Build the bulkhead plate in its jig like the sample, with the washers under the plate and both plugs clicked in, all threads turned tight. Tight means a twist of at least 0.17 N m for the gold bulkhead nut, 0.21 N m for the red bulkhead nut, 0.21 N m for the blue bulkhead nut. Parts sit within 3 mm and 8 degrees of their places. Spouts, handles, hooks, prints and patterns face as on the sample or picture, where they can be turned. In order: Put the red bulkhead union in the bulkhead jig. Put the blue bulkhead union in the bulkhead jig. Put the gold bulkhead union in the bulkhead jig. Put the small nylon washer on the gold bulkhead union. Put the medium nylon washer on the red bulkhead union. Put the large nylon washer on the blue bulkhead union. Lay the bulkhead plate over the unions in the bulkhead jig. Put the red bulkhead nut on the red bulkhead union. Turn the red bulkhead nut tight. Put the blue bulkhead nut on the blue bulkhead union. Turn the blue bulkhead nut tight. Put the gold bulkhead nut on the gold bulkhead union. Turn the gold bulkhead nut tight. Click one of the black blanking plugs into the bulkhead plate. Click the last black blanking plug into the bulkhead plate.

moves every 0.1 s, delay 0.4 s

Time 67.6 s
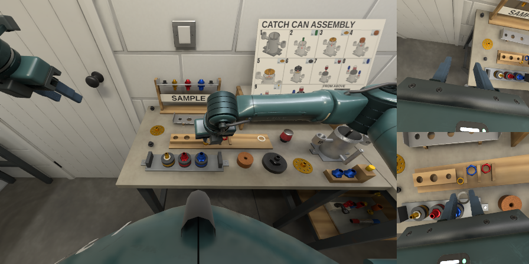C545 R509596337495591542599499514026e587542310 L417554335504587550600501491050e371540256 E500546

R491506496
hold
hold
hold
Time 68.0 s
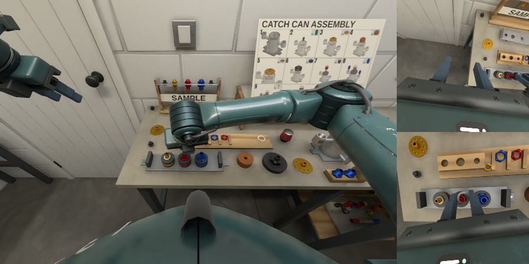C545 R491597328493590542598499519026e570544314 L417554335504587550600501491050e371540256 E500546

R502504499
R503507497
R503509498
R501511499
R500511500
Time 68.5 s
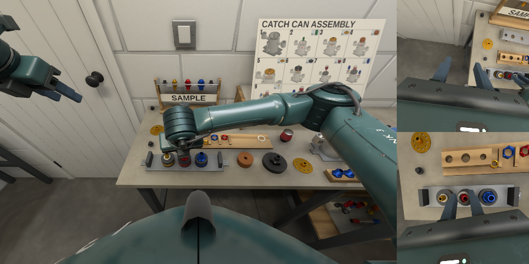C545 R489598327492590542598500520026e568545314 L417554335504587550600501491050e371540256 E500546

R500509500500499500500
R500507500
R500506500
R500505500
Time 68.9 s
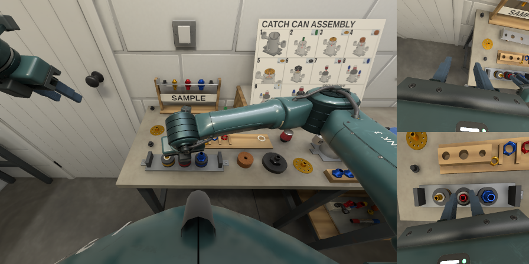C545 R490602326492590542598500520027e569547314 L417554335504587550600501491050e371540256 E500546

R500503500
hold
hold
R500500500500500500510
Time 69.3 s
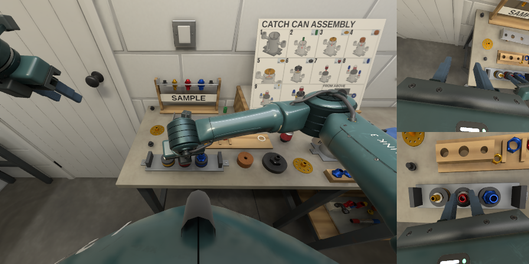C545 R490605326491590542598500520027e569549314 L417554335504587550600501491050e371540256 E500546

R500500500500500500507
hold
hold
R500499500
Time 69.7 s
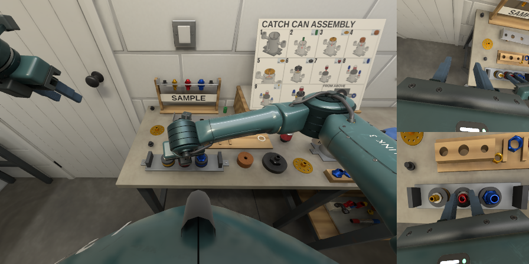C545 R490606326491590542598500520027e569549314 L417554335504587550600501491050e371540256 E500546

R500492500
R501484501
R505479502
R512480504500501500513
R525484510500503500500
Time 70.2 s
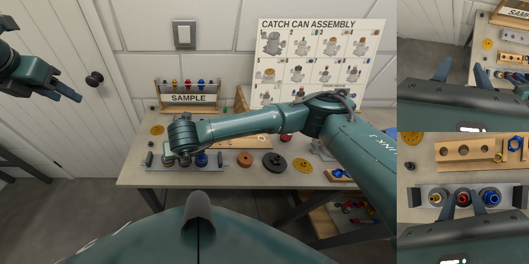C545 R490606326491590542598500520034e569549314 L417554335504587550600501491050e371540256 E500546

R539491515500504500500e537489493
R547496518500504500500 Le499496499
R549499519500504500500
R550502519500504500500
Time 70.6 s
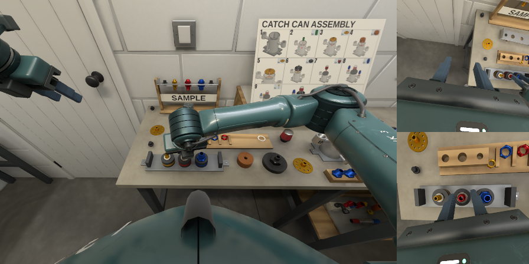C545 R492598327491590542598500520039e572545314 L417554335504587550600501491050e371540256 E500546

R550504519500504500500
R550505519500503500500
R550506519500503499500
R551507519500504499500
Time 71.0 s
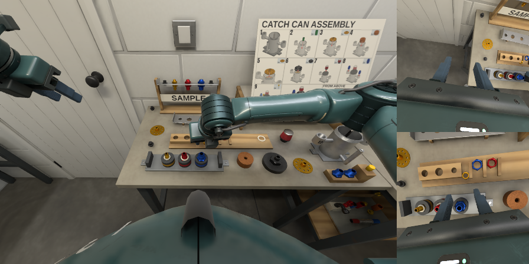C545 R511596335494590542599500514047e590542309 L417554336504587550600501491050e371539256 E500546

R551508519500504500500
R550509519500503500500
R549510518500504500500e522499477
R547512517501505500500e517500480
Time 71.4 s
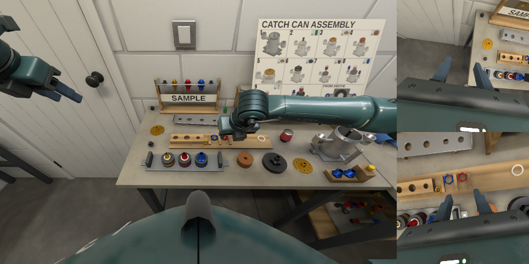C545 R533598344496590543600500509047e607542300 L417554335504587550600501491050e371539256 E500546

R542512516501504500500e513500484
R531512512500503499500
R519510508500503499500
R509506503500502500500
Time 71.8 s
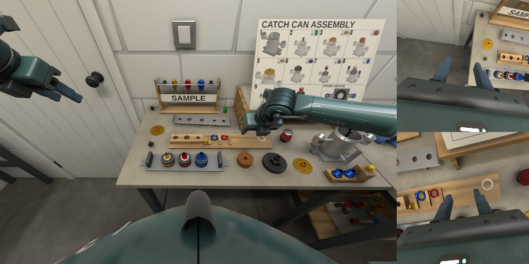C545 R554602352498590543600500503047e619543289 L417554335504587550600501491050e371539256 E500546

hold
hold
hold
hold
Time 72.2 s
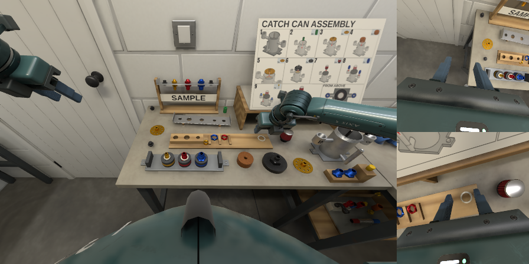C545 R568607358501590543600500498047e622543284 L417554335504587550600501491050e371539256 E500546

R499500500
hold
R499500500
hold
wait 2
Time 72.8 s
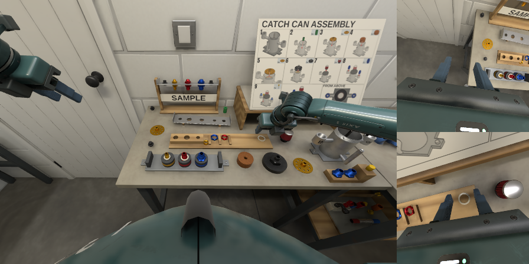C545 R569607358501590543600500498047e623544284 L417554335504587550600501491050e371539256 E500546

R500505499500501500493
R500510498
R500512499
R500510500
R500508500
R500507500
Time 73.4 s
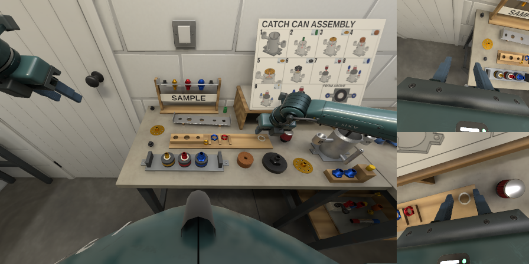C545 R568609357501590543600500497040e622544284 L417554335504587550600501491050e371539256 E500546

R500505500
R500504500
hold
hold
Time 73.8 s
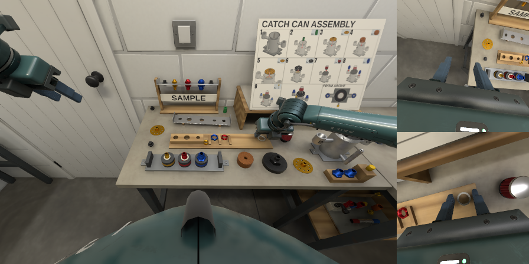C545 R568613357501590543600500497040e622546284 L417554335504587550600501491050e371539256 E500546

R500502500500500500487
hold
hold
hold
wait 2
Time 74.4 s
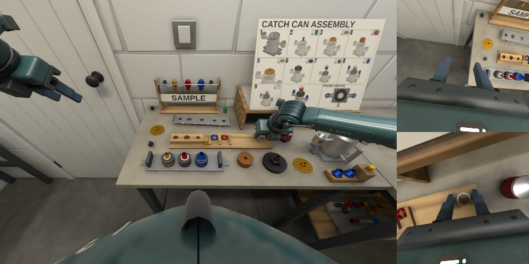C545 R568614358501590544600500497039e622546285 L417554336504587550600501491050e371539256 E500546

hold
hold
R499493499500500500495
R495485498
R483476493500499500500
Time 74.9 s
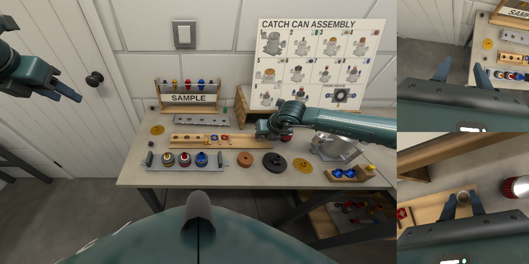C545 R568614357501590544600500497030e622546284 L417554335504587550600501491050e371539256 E500546

R469474486500497500500
R459476482500497500500
R454481480500497500500e483494520
R452485479500496500500e479492523
R452488478
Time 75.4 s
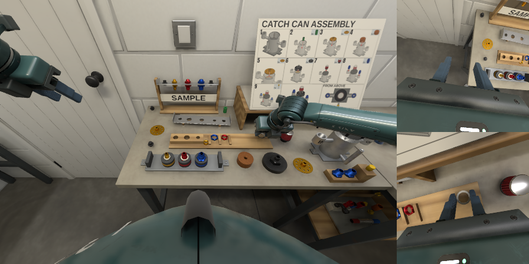C545 R565608356501590544600500497030e622545285 L417554335504587550600501491050e371539256 E500546

R450491478499497500500
R450493478500497500500
R450495478500497500500
R450497478500496500500
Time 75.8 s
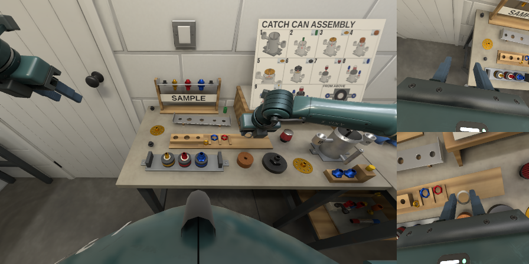C545 R546599347499590544600500503030e615542292 L417554335504587550600501491050e371539256 E500546

R452500479500496501500
R456503480500496501500e461501517
R468506485500496500500
R481508492500497500500
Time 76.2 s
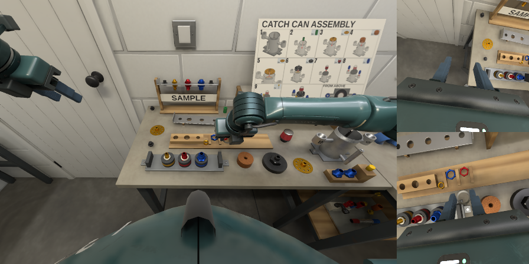C545 R525596337497590544600500507030e601542304 L417554335504587550600501491050e371539256 E500546

R492506496
hold
R500500500
hold
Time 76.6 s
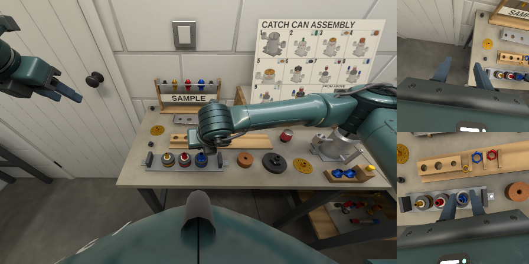C545 R507597328495590544599500513030e585543311 L417554335504587550600501491050e371539256 E500546

hold
hold
hold
R501500500
hold
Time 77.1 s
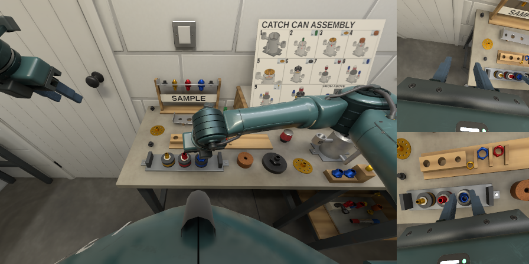C545 R504599327494590543599500514030e583545312 L417554335504587550600501491050e371539256 E500546

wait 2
R500503498
R500506497
R500509497
R500511499
R500511500
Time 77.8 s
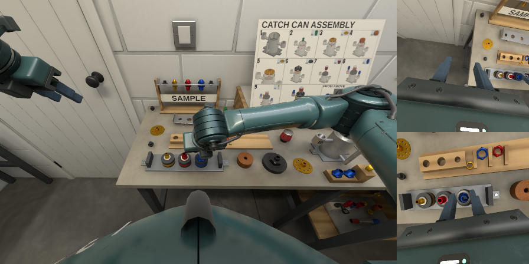C545 R505599327494590543599500514030e583545311 L417554335504587550600501491050e371539256 E500546

R500509500
R500507500
R500506500
R500505500
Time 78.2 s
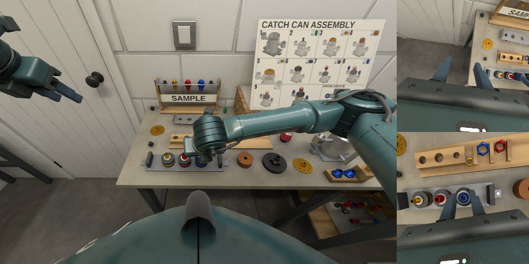C545 R505603327494590543599500514030e583547311 L417554335504587550600501491050e371539256 E500546

R500503500
hold
R500501500
hold
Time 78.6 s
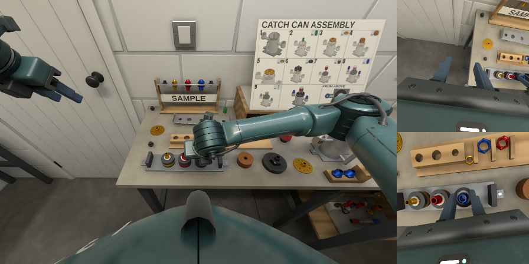C545 R505606327494590543599500514030e583549311 L417554335504587550600501491050e371539256 E500546

hold
R500500500500500500510
R500500500500500500507
hold
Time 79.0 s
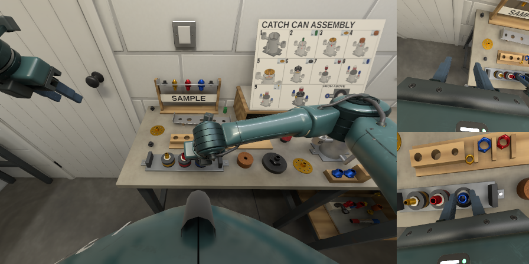C545 R505607327494590543599500514030e583549311 L417554335504587550600501491050e371539256 E500546

hold
R500498500
R500492500
R500486501
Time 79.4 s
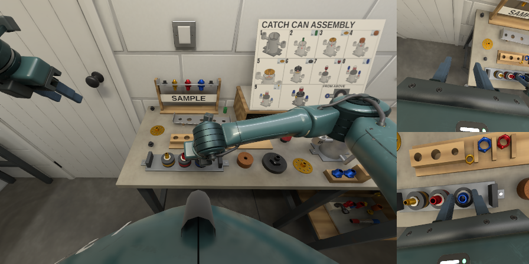C545 R505607327494590543599500514037e583549311 L417554335504587550600501491050e371539256 E500546

R498481504
R494481510500501500486
R488485522502502500500
R483491533503503500500
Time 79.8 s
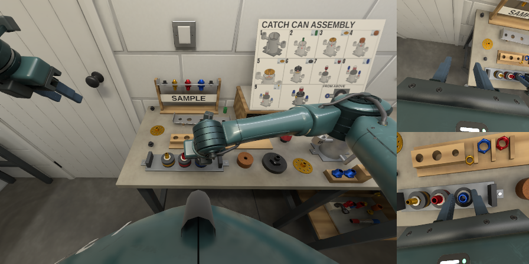C545 R505604327494590543599500514037e583548311 L417554335504587550600501491050e371539256 E500546

R479496540503504500500
R476499543502504500500
R475500545502503501500e469496505
R476502545503503501500e470499503
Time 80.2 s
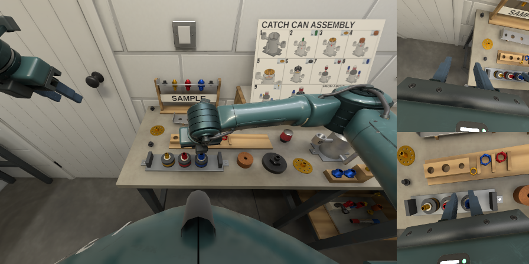C545 R501597333495589545599500512023e580545312 L417554335504587550600501491050e371539256 E500546

R476503545503503500500e467502501
R476504544503503500500
R476505545503503500500
R476506544503503500500
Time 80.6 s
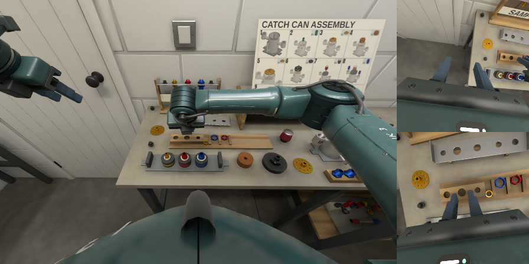C545 R491597352497588548600500506023e568544314 L417554335504587550600501491050e371539256 E500546

R478507540503503501500
R481508536503503501500
R486508527503503500500
R490509518503503500500
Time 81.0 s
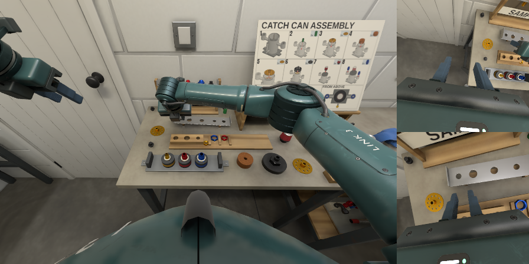C545 R480599371500586551600499501023e552545314 L417555335504587550600501491050e371539255 E500546

R495506509
hold
R500500501501500500500
hold
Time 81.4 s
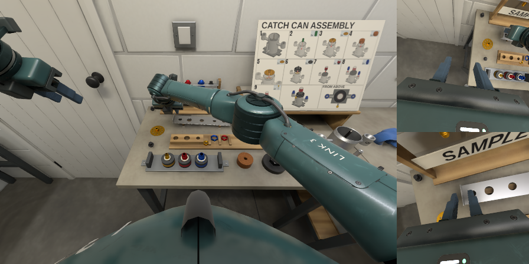C545 R473603384502585553600500496023e531548309 L417555335504587550600501491050e371539255 E500546

hold
hold
R500506500505501499493
R500511500509501499500
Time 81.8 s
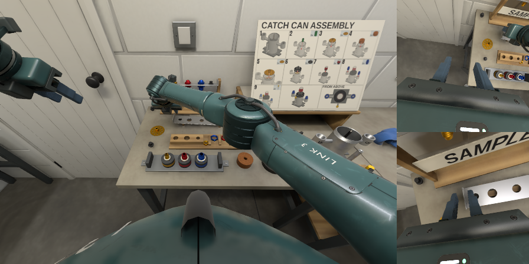C545 R472604386502584555600500495023e526548306 L417555335504587550600501491050e371539256 E500546

R500513499
R501511500502500500500
R500509500
R499508499
R500507500
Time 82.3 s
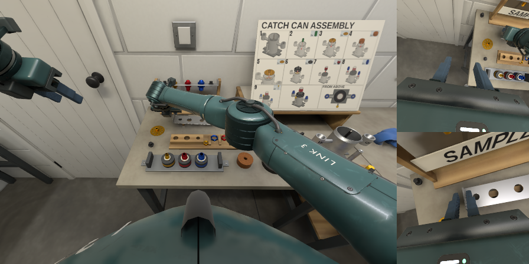C545 R472606386503580560600500495016e528550307 L417555335504587550600501491050e371539255 E500546

R500505500
R500504500
R500503500
hold
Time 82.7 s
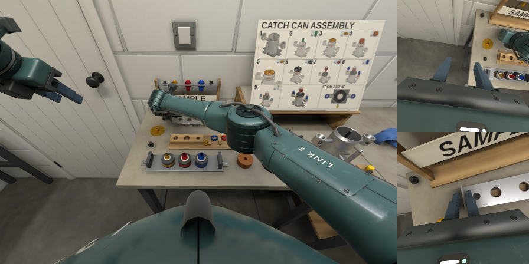C545 R472610386503579561600500495016e528553306 L417555335504587550600501491050e371539255 E500546

hold
R500500500500500500484
hold
hold
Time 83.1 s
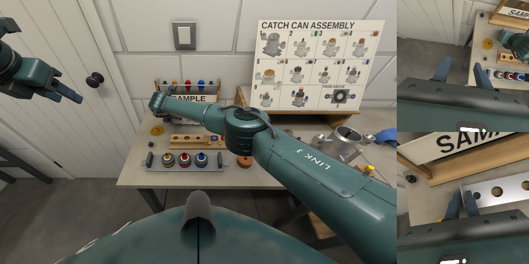C545 R472612386503579561600500494016e527554306 L417555335504587550600501491050e371539255 E500546

hold
hold
hold
R500492499
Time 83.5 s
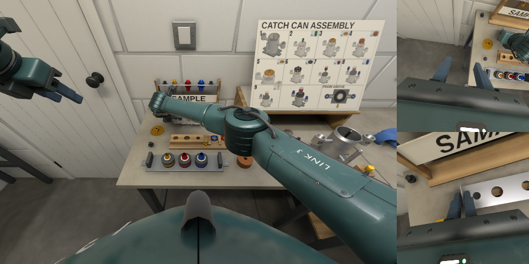C545 R472612386503579561600500495005e527554306 L417555335504587550600501491050e371539255 E500546

R499483496
R500473490500499500500
R500467481
R501468470500496499500
R500475460500493499500
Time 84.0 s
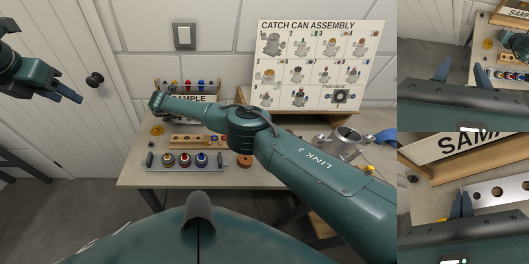C545 R472610385503579561600500495002e528553306 L417555335504587550600501491050e371539255 E500546

R500482457500488499500
R500488455500483499500
R500493454499478499500
R501497454499475499500
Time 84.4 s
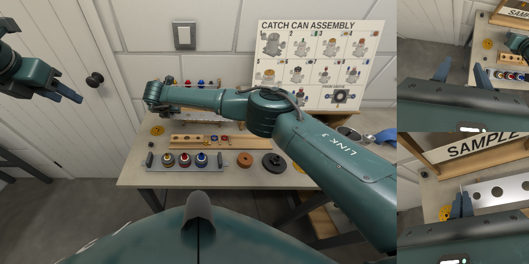C545 R472597375500579562600500499002e539546311 L417555335504587550600501491050e371539255 E500546

R503498456500472500500
R505500459500471500500
R506500462500471499500
R507500464500471499500e533494496
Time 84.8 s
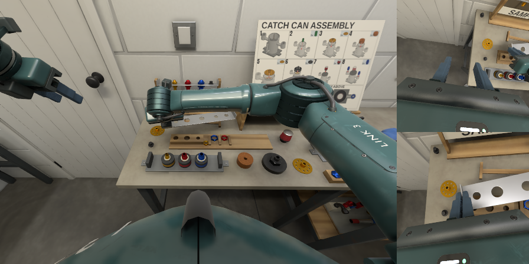C545 R472593356484579560596500526002e554542315 L417555335504587550600501491050e371539255 E500546

R510500467500470499500e533494494
R512500469500471499500e533494493
R514500473500471499500e531493492
R515500477500471499500e529492490 Le500500501
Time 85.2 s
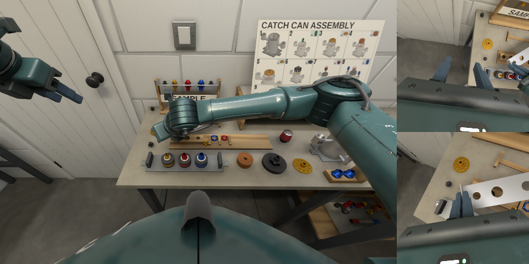C545 R475592338460578547577500564002e570541314 L417555335504587550600501491050e371539255 E500546

R517500482500471500500e527492490 Le499499500
R519500485500471500500e524496490 Le499500500
R521499489501471500500e522502490 Le499500500
R522500492501471499500e516509492
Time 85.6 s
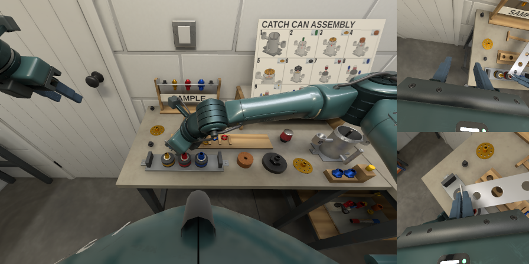C545 R480592325444579526541500591002e584538311 L417554335504587550600501491050e371539256 E500546

R522500495501470499500
R522500497500471500500
R522500499500471500500
R522500501501471500500
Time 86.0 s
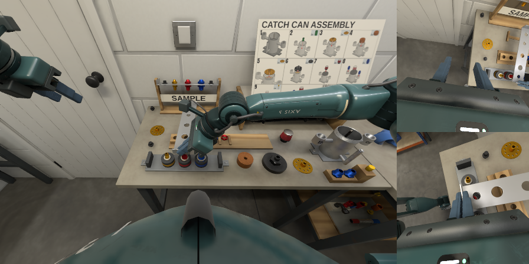C545 R489592319438579499499500600002e595537307 L417554335504587550600501491050e371539256 E500546

R522500503501470500500
R522500505501471500500
R522500509501471501500
R522500514501471501500
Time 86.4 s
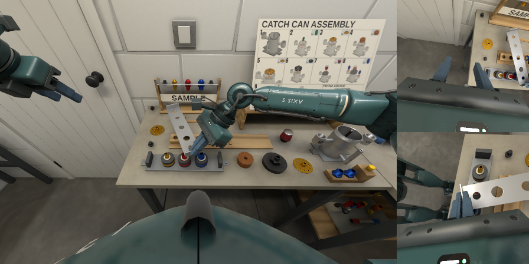C545 R498592319445579473457501590002e599542305 L417554335504587550600501491050e371539256 E500546

R522501521501471500500
R522502527501471500500
R521503526501472500500
R520504522501474500500
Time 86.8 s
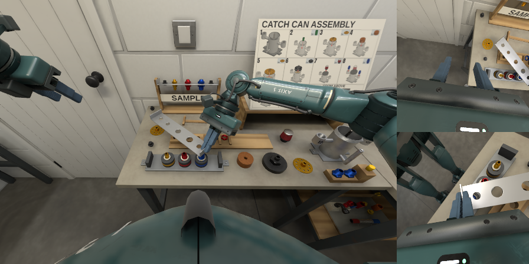C545 R508592322461578452422500563002e594545307 L417554335504587550600501491050e371539256 E500546

R517506515501478500500e475494507
R514507510501482500500e481493505
R510506506501487500500e488494503 Le500501500
R506504504501492500500e494495501
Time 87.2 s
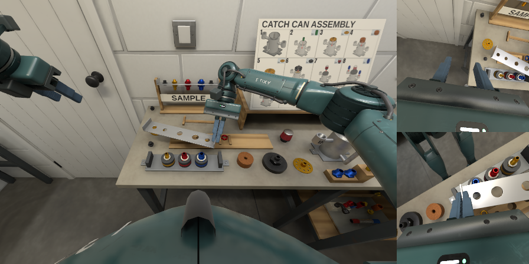C545 R518593333487578439402500521002e578545313 L417554335504587550600501491050e371539256 E500546

R503502502500496501500e498497500
hold
hold
hold
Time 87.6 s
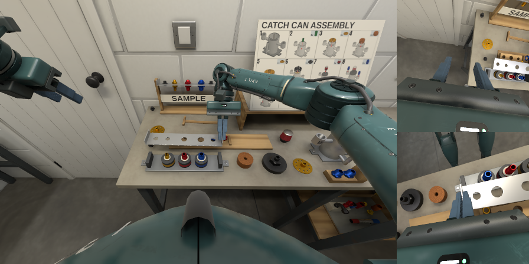C545 R523596336500579438400501501002e572543314 L417554335504587550600501491050e371539256 E500546

R499501494
R499501487
R499501485
R500501487500500501500
R499502488
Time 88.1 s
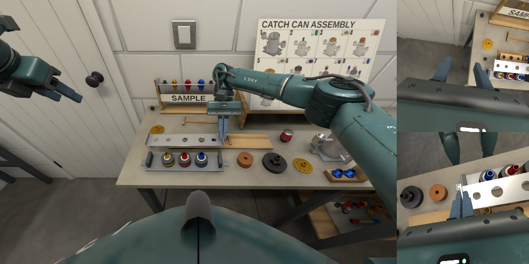C545 R523596336501579438400500499002e571542314 L417554335504587550600501491050e371539256 E500546

R499502488
R500501489
R500501491
R499502493
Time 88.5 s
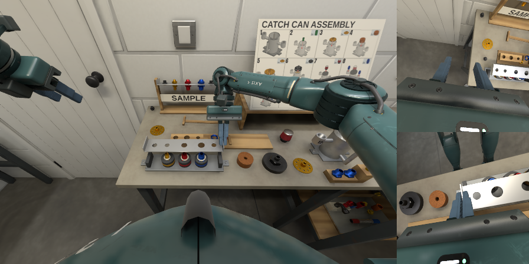C545 R523597330501579439400500499002e576542313 L417554335504587550600501491050e371539256 E500546

R499502494
R500502495
R500503497
R500507499
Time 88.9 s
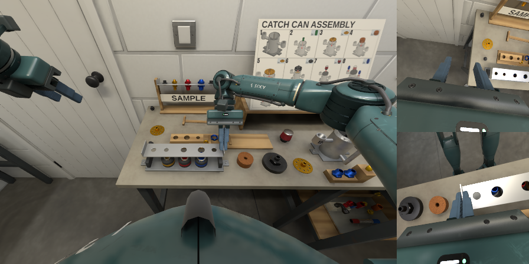C545 R523598326501579438400500499002e580543312 L417554335504587550600501491050e371539256 E500546

R500510500
R500510500
R500508500
R500507500
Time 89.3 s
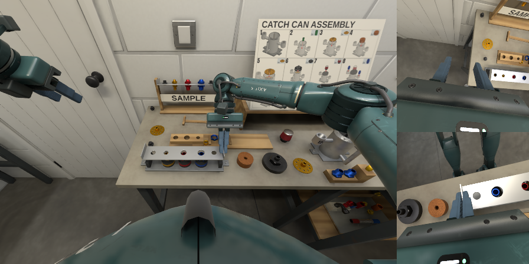C545 R523599324500579438400500499002e581543312 L417554335504587550600501491050e371539256 E500546

R500505500
R500504500
R500503500
R500501500501500500500
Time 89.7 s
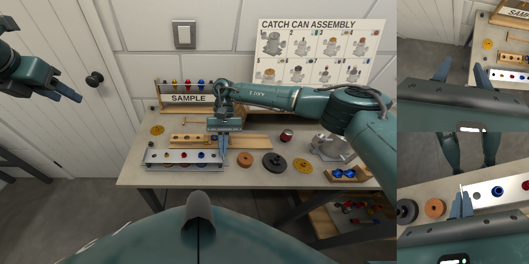C545 R523603324501579438400500499002e581545312 L417554335504587550600501491050e371539256 E500546

R500501500
hold
hold
hold
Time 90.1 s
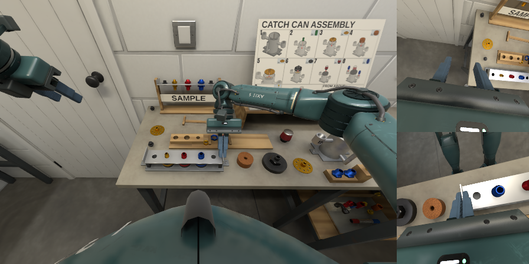C545 R523604324500579438400499499002e580547312 L417554336504587550600501491050e371539256 E500546

hold
hold
hold
hold
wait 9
